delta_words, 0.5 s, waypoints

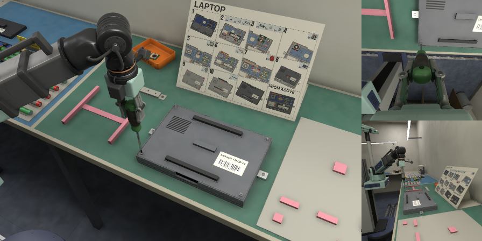R -156 617 591, 0 100 0, 92 0 -40, 31. Base. Camera 820, -4 74 67, 100 6 0

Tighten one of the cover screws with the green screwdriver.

R right 1 up 1 away 3 ccw 79 close 9 B500500500
